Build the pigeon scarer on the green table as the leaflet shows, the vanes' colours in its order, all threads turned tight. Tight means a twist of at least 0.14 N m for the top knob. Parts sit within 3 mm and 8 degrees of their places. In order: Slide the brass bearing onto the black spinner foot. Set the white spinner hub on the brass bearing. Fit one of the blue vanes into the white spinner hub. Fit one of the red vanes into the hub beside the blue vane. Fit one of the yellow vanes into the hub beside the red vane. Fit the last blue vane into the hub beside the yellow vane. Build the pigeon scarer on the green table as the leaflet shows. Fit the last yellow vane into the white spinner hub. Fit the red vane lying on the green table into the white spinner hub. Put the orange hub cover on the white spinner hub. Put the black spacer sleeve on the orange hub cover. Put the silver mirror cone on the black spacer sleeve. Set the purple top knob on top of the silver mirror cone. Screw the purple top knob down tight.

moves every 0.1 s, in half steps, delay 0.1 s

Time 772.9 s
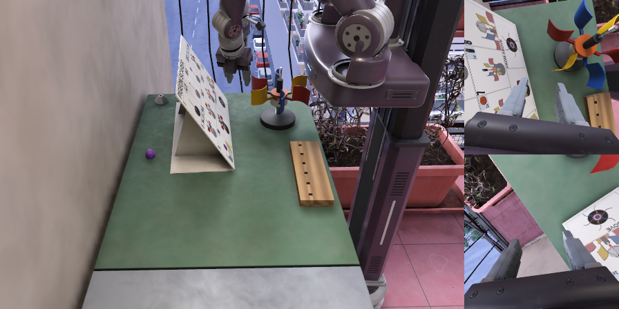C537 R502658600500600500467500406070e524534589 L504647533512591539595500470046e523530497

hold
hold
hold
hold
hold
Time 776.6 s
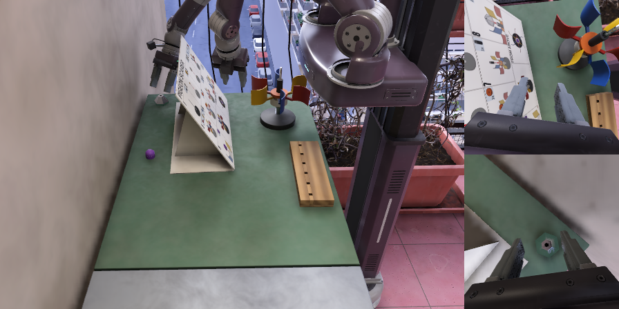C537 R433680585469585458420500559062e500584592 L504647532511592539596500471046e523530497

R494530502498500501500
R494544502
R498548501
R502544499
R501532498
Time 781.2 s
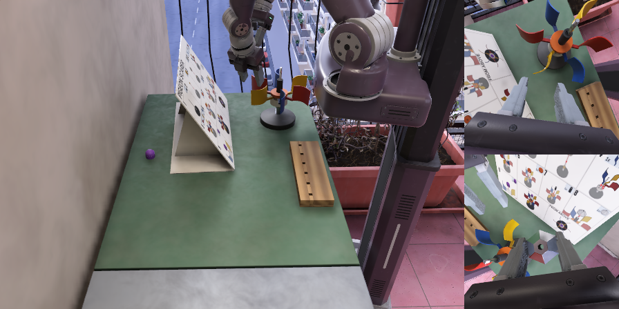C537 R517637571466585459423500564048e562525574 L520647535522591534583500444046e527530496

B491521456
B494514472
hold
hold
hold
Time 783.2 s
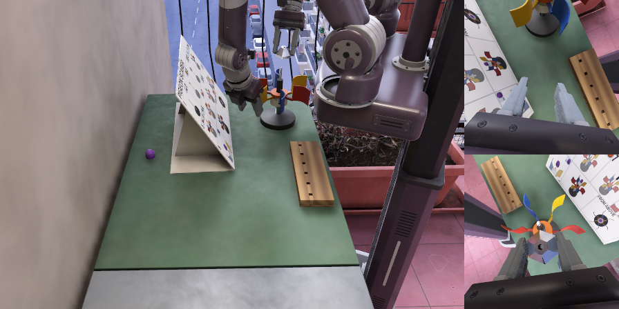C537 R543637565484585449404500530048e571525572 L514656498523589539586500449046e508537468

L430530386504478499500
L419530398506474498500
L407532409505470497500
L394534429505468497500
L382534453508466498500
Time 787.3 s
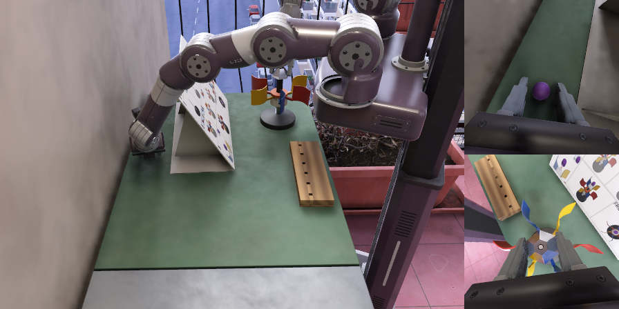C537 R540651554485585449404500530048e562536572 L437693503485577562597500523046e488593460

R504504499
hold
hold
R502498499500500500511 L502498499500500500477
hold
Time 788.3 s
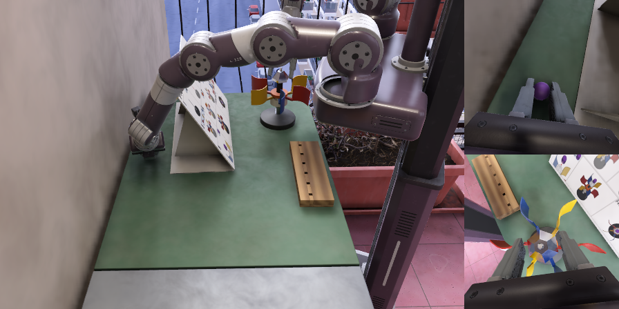C537 R540651554484585450405500530059e563534572 L437689503485577562597500524027e487589461

R516456512 L511392501500506500500
R524460514 L514368505500508500500
R536466517 L520360507499510498500
R551472520 L525360510499512498500
R566480524 L532362512499512498500
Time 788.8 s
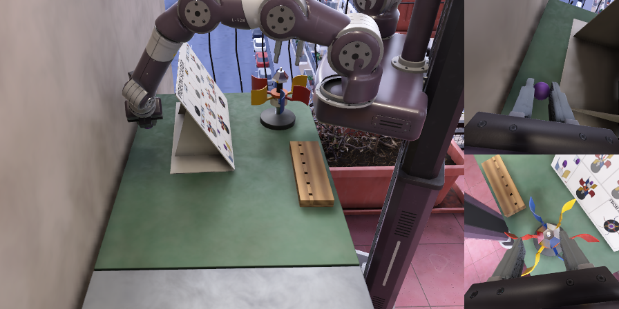C537 R548641559484585450405500530059e572526571 L441658504488577563598501518027e491559461

R579490524 L542362516501514498500
R589502524 L551364521501516498500
R591512523 L563372527500518500500
R586518520 L575382532500520500500
R578522520 L591398538499522498500
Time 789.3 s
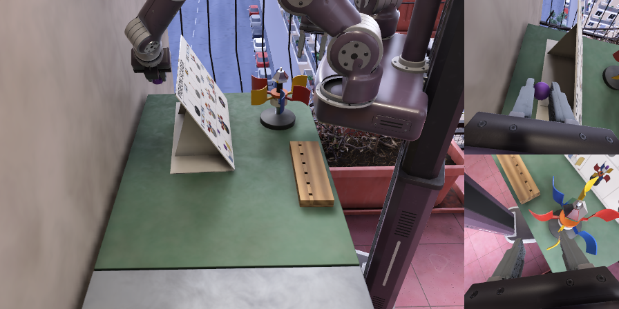C537 R569642565484585449405499530059e585526578 L454625510496577564600501505027e505532462

R569524517 L608418546501524498500
R556520514 L620446553501524498500
R542516511 L629472555499526498500
R529510507 L633498555499526498500
L630520554501524498500
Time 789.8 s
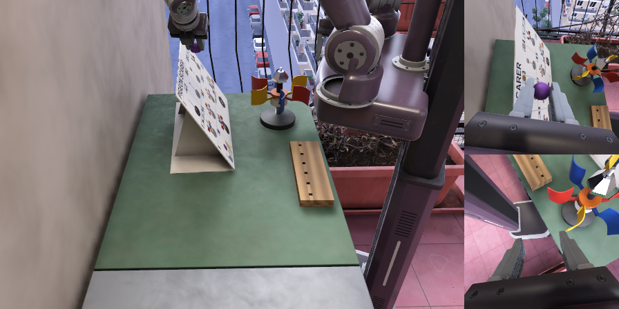C537 R582646569484585449405500530059e594530584 L484613524510577563599501484027e522519468

Re499500498 L628538553501522498500e524496543
L625552549501522498500
L621560548500524500500
L621568548500524500500
L616566546502524499500
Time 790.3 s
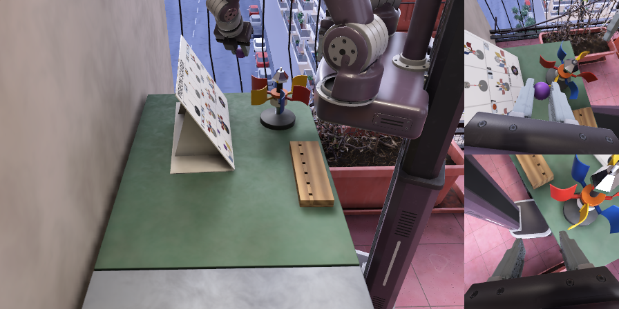C537 R582647569485585450404500530059e594530584 L515627538522577559593500464027e528522481

L611564543501524498500
L595550537502524499500
L575530525500522500500
L547512514500516500500
hold
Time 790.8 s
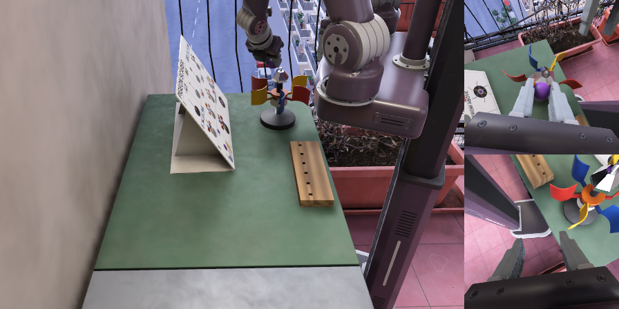C537 R582647569485585450404500530059e594530584 L536638547533577554585500448027e532529493

L506500498
L501498498502500499500
hold
hold
L509502512
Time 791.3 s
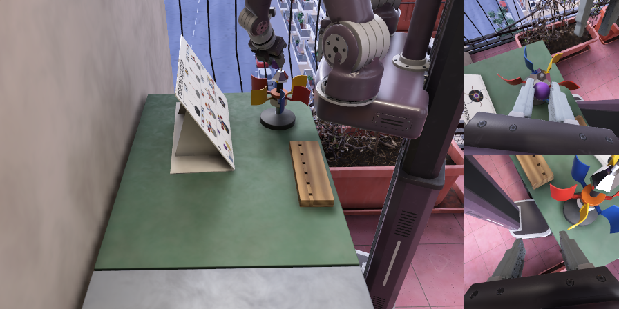C537 R582647569485585450404500530059e594530584 L537638547534577554585500447027e533529494

L520508528
L526512536
L525514533
L516514521
L506516507
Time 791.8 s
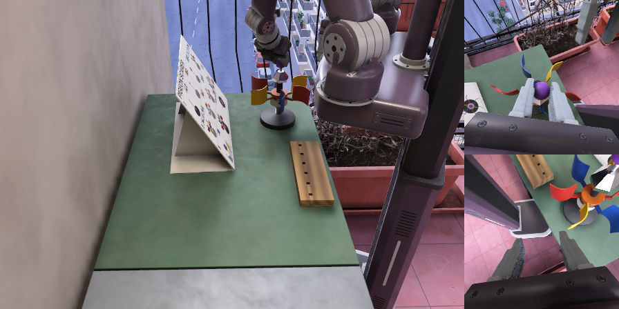C537 R582647569485585450404500530059e594530584 L541641555534577554585500447027e536533499

L502516499
L501516496500502500500
L501514498500512500500
L503504497500524500500
L504504499500534500500
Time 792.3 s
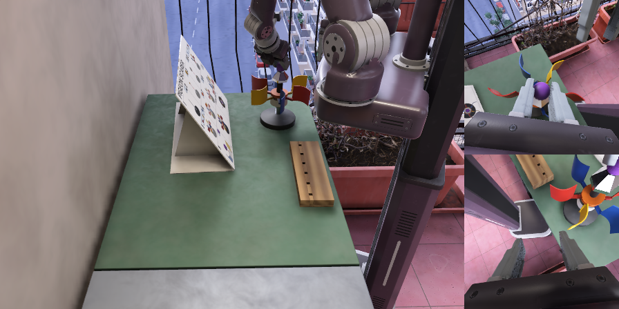C537 R582647569485585450404500530059e594530584 L541644555539577551580500440027e534536501

L503504497500540500500
L503504497500536500500
L503504497501526502500
L503504497501514502500
hold
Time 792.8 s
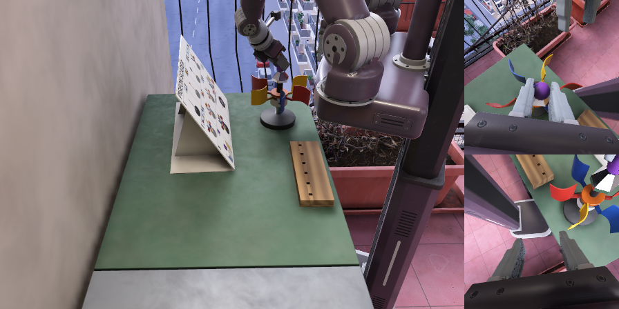C537 R582647569485585450404500530059e594530584 L542644555551577540562500421027e530539503

hold
L501504498500500500519
hold
hold
hold
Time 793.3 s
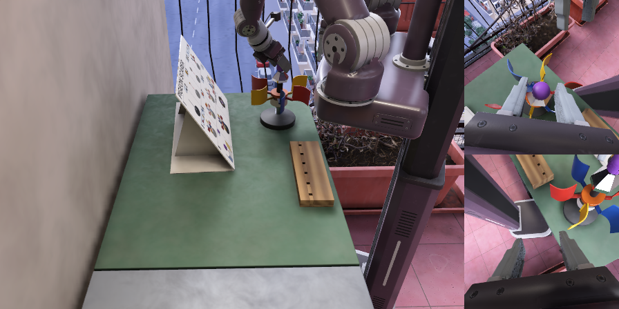C537 R582647569485585449404500530059e594530584 L542645555551577539561500421046e530540504

L501496496
L493484489499500502500
L486472485495498505500
L489474489488496516500
L498484494477494529500
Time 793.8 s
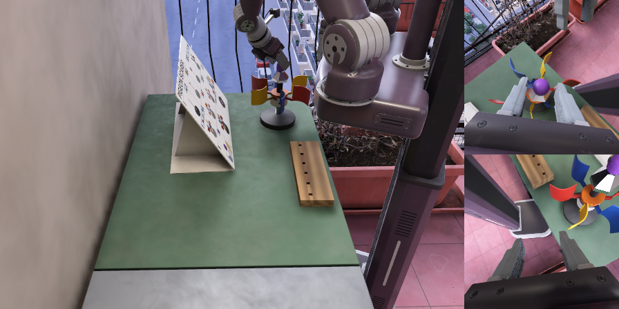C537 R582647569485585450404500530059e594530584 L540641553546581537562500422046e532535501

L506490500465492540500
L509492502459490546500
L509490504457482547500
L505488503458472544500
L501490502468452534500
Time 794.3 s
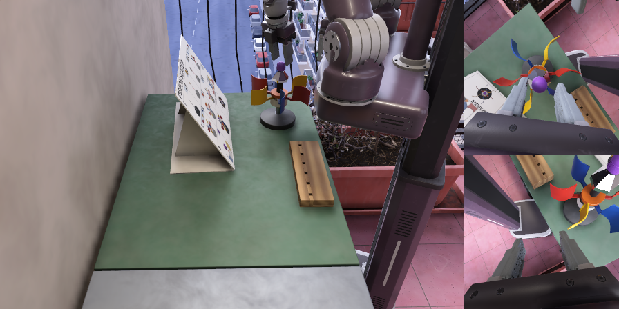C537 R582647569485585450404500530059e594530584 L541638554510599508573498431046e548528506

L499494498480436520500
L501498496489442507500
L499498496496456501500
L499498498500476500500
hold
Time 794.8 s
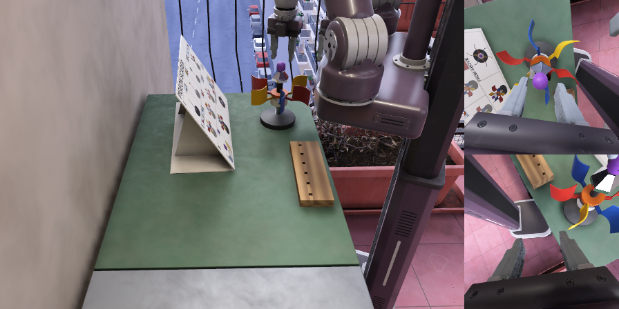C537 R582647569485585450404500530059e594530584 L541638554500600500594500467046e552529508

hold
L499516498500500500500
L498530499
L497536497
L499532496
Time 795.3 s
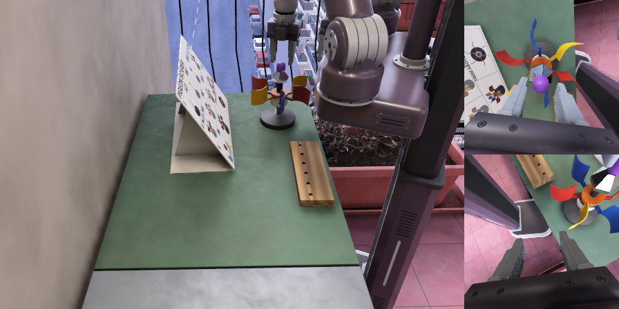C537 R582647569485585450404500530059e594530584 L540643555500600500595500468046e551533510

L499520498
hold
hold
hold
L501498498500500500478
hold
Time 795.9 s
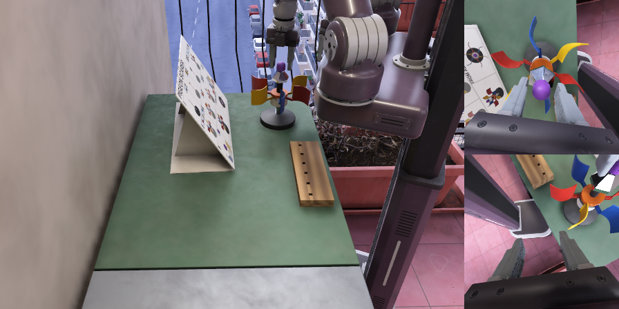C537 R582647569485585450404500530059e594530584 L540645555500600500595500468043e551534511

hold
L501498498500500500494
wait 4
L501498498501524502500
L501498498501570502500
L501498498501604502500
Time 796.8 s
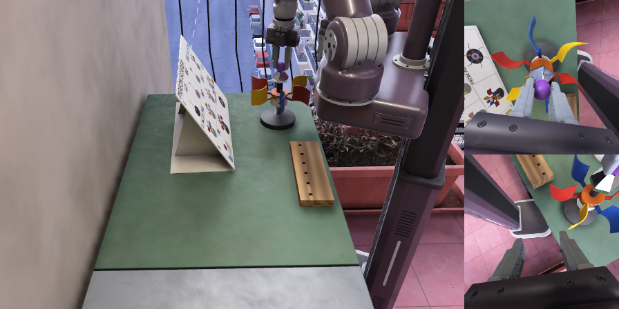C537 R582647569485585450404500530059e594530584 L540645555500600500590500456027e551534511

L499498498501616502500
L499498498501618502500
L499498498502618499500
L500498500502618499500
L498498501501618502500
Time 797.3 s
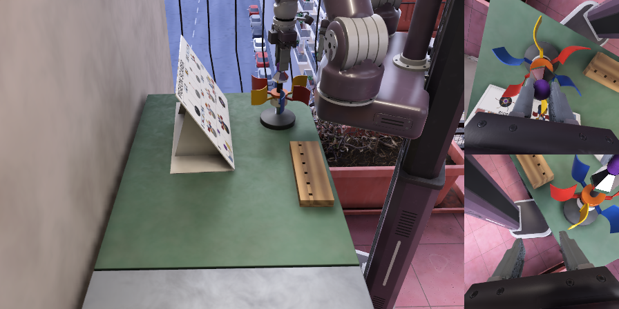C537 R582647569485585450404500530059e594530584 L541645554500600500508500400027e551534511

L498498501501618502500
L499498502502618501500
L499498502502618501500
L499498502502618501500
L499500504502618501500
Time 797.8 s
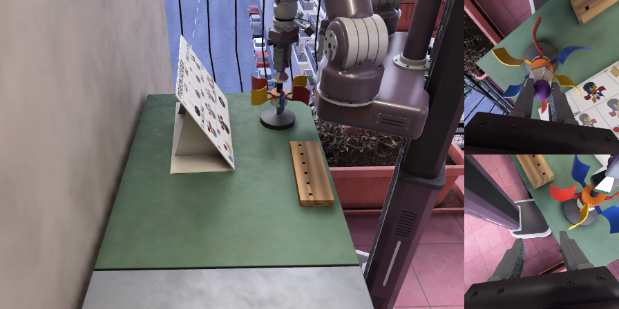C537 R582647569485585450404500530059e594530584 L540645554500600499417500444027e551534511

L501500504502618499500
L501500504502618499500
L501500504502618501500
L503500503502618501500
L503500503502618499500
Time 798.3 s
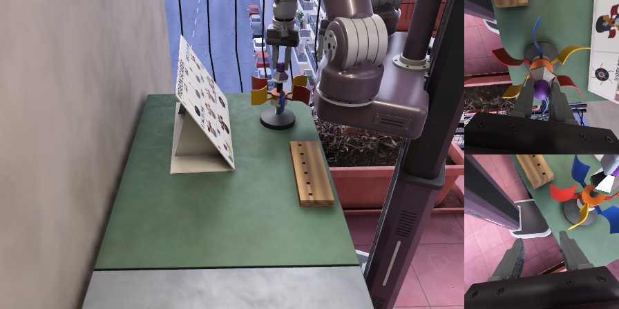C537 R582647569485585450404500530059e594530584 L540645554500600500410500545027e551535511

L502500501502618499500
L502500501502618499500
L504500501502618501500
L504500501502618501500
L504500501502618501500
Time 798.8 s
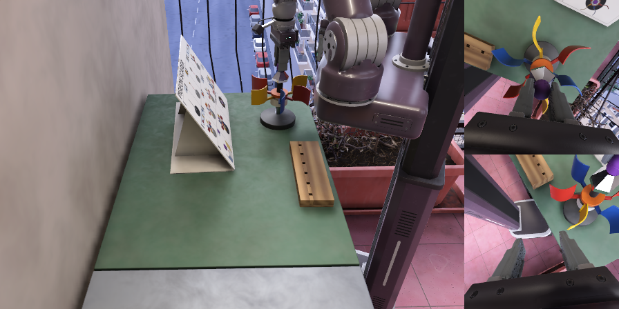C537 R582647569485585450404500530059e594530584 L540646554500600499495501600027e551535511

L504500499502618499500
L504500499502618499500
L504500499500618500500
L504500499500592500500
L504500499502548499500
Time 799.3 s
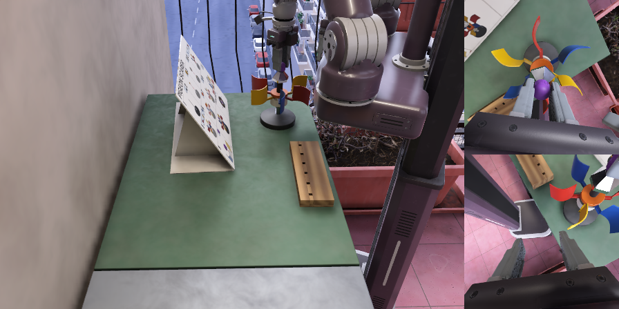C537 R582647569485585450404500530059e594530584 L540646555500600499584501555027e551535511

hold
hold
hold
L503500497500498500510
L503500497500498500508
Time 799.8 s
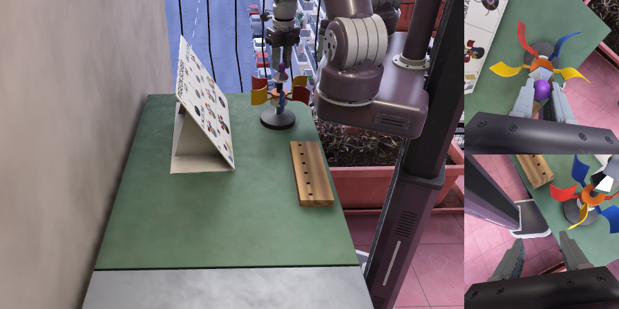C537 R582647569485585450404500530059e594530584 L540646555500600500590500544028e551535511

hold
hold
L501498496502474499500
L501498498502430499500
L501498498499396498500
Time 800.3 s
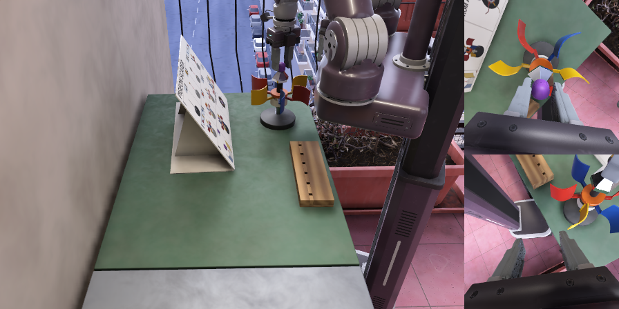C537 R582647569485585450404500530059e594530584 L540646554500600500583500556035e551535511

L499498498499382498500
L499500498500380500500
L499498498500382500500
L501498498500382500500
L501498498500382500500
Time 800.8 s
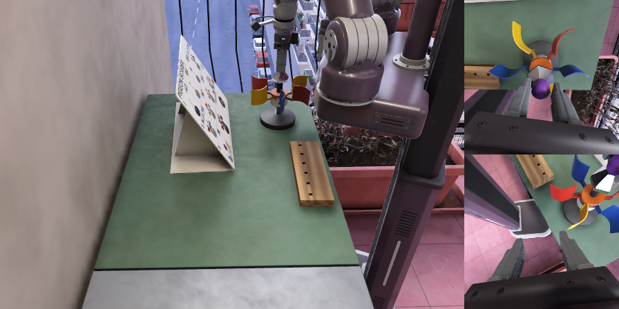C537 R582647569485585450404500530059e594530584 L540646555500600500494500600035e551535511

L501498498500382500500
L501498498500380500500
L499498498499380498500
L499498498501382498500
L501500498500382500500
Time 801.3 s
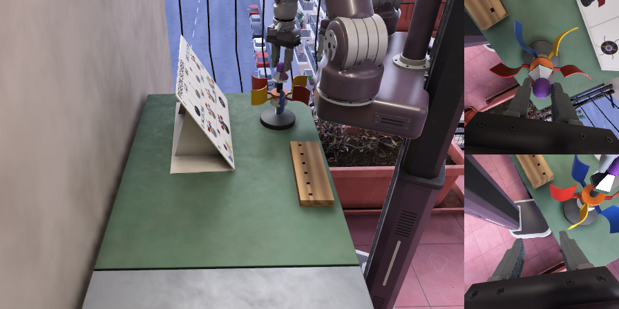C537 R582647569485585450404500530059e594530584 L540646555500600500410500543035e551535510

L501500496500382500500
L501498498500382500500
L501498498500382500500
L501498498499380498500
L499498496501380498500
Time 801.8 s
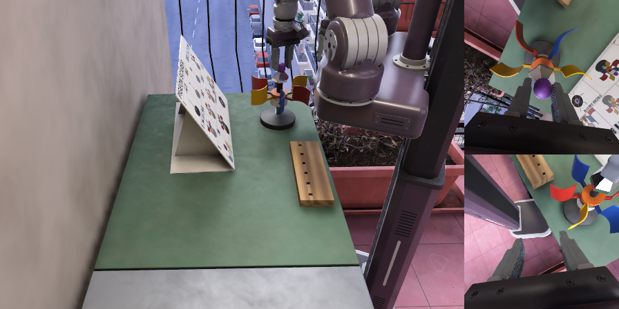C537 R582647569485585450404500530059e594530584 L541646555500600500418499442035e551535510

L499498498502382499500
L501500498500382500500
L501498498500382500500
L501498498500380500500
L501498498502382499500
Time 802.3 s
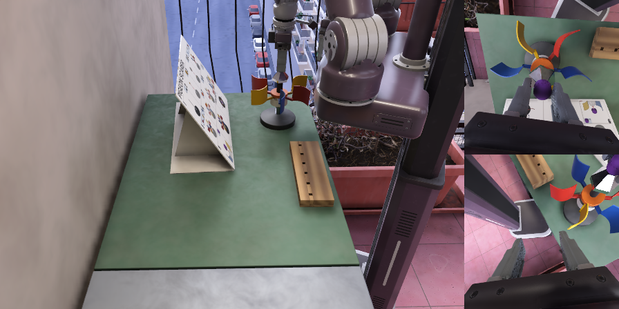C537 R582647569485585450404500530059e594530584 L540646555500600500511500401035e551535510

L501500498502382499500
L499498496499406498500
L499498498500452500500
L499498498500486500500
hold
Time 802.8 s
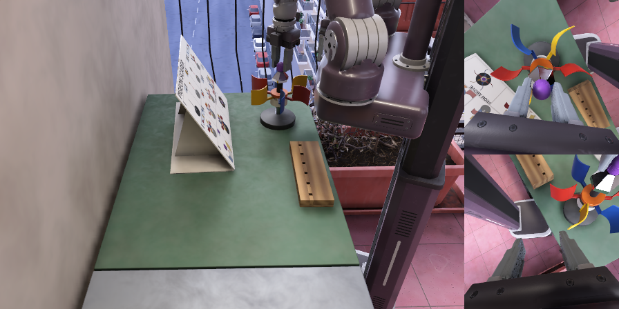C537 R582647569485585450404500530059e594530584 L540646555500600500576500435035e551535510

hold
L501498498502502499489
hold
hold
L499498498500500500495
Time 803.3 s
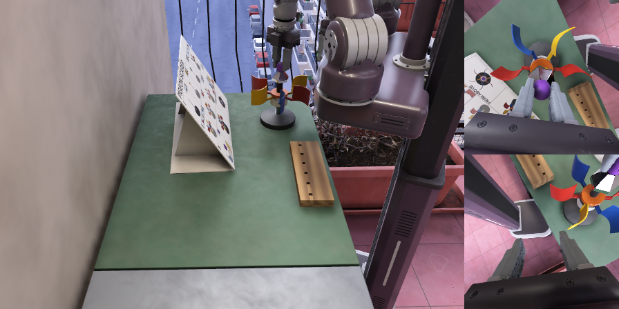C537 R582647569485585450404500530059e594530584 L540646555500600500575500434027e551535510

hold
hold
L499498498501526502500
L499498498501570502500
L499498498501604502500
L499498498501616502500
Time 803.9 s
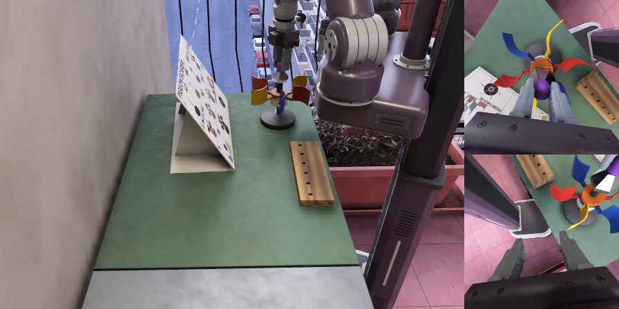C537 R582647569485585450404500530059e594530584 L541646554500600500542500409027e551535510

L500498500501620502500
L500498500501620502500
L498498501501620502500
L498498501501618502500
L499498502502618501500
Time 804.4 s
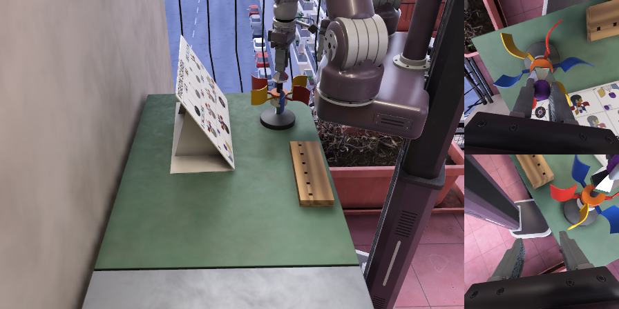C537 R582647569485585450404500530059e594530584 L541646554500600499441500419027e551536510

L501498502502618501500
L501498502501620502500
L501498504501620502500
L501498504502618499500
L501498502502618499500
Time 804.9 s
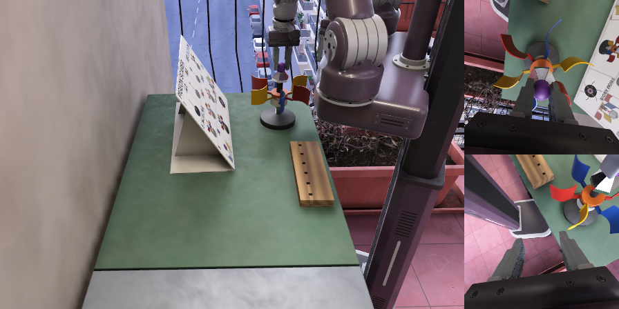C537 R582647569485585450404500530059e594530584 L540646554500600499401500512027e551536510

L502498501502620501500
L502498501502620501500
L502498501502618499500
L502498501502618499500
L504498501502618501500
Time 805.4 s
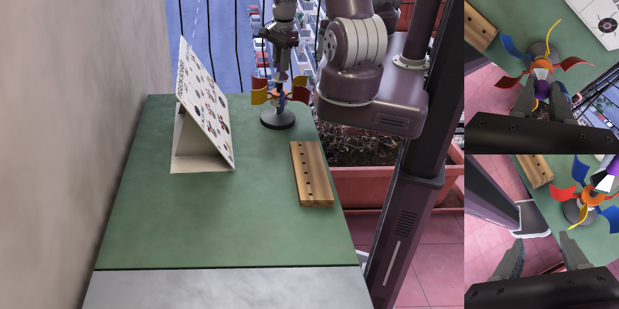C537 R582647569485585450404500530059e594530584 L540646554500600499462501593027e551536510

L504498501502620501500
L504498501502620499500
L504498501502618499500
L504498499502618499500
L504498499502620499500
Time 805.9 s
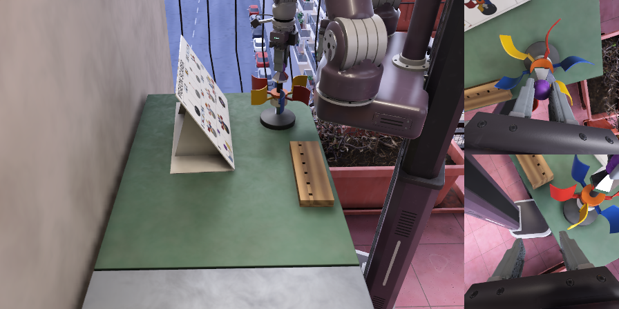C537 R582647569485585450404500530059e594530584 L540646554500600499563501578027e551536510

L504498499502594499500
L504498499502548499500
L504498499502514499500
hold
hold
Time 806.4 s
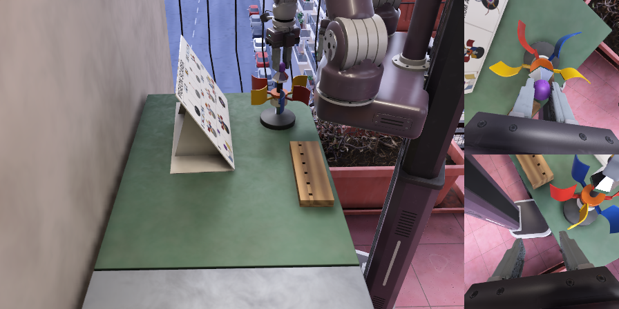C537 R582647569485585450404500530059e594530584 L540646555500600499590500544027e551536510

L503498497502498499510
L503498497502498499508
hold
hold
L501498498500474500500
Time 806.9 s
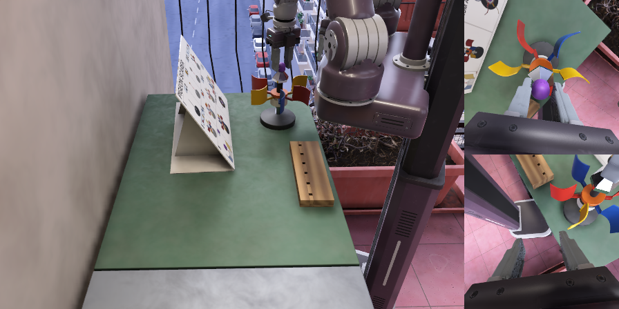C537 R582647569485585450404500530059e594530584 L540646555500600500589500545035e551536510

L499498498500430500500
L499498498500396500500
L501500498499384498500
L501498498499382498500
L501498498500380500500
